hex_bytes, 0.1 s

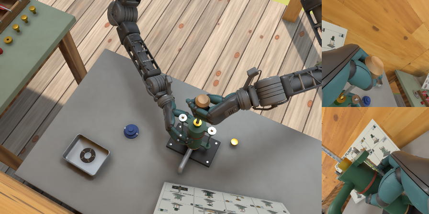R 87 1041 416, 88 13 -46, -46 -2 -89, 50, tips 15 15 124, 21 81 126, 4 81 125, -13 79 121. L 65 838 426, -82 33 46, 46 -8 88, 0, tips 15 -49 119, 23 -48 123, 5 -39 117, -10 -43 56. Base. Camera 1174, -2 90 44, 100 3 0

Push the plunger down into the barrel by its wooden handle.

800800800800800800A138008008008008008008008008008008008007E17FF815800800800FFF800800800800800800800800800800800800800800800
